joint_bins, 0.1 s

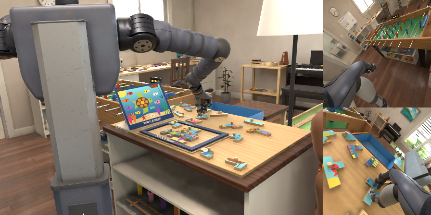R joints 49 72 -79 83 -143 49 -94, 512 -562 51, 1 0 -100, 67 -74 0, 19, tips 15 30 125, 24 63 125, 6 63 125, -10 40 66, -21 39 59. L joints 77 50 -53 115 61 -97 52, 540 219 388, 0 0 -100, -100 0 0, 96, tips 15 12 123, 21 -106 124, 4 -106 125, -13 -107 122, -28 -104 102. Torso joints 818. Base. Camera -908 -139 473, 96 -14 -25, -16 -99 -5

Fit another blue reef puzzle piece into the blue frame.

127 127 128 127 127 127 129 20 128 128 128 128 128 128 128 128 128 128 128 128 128 128 128 128 128 128 128 128 128 128 255 128 128 128 128 128 128 128 128 128 128 128 128 128 128 128 128 128 128 128
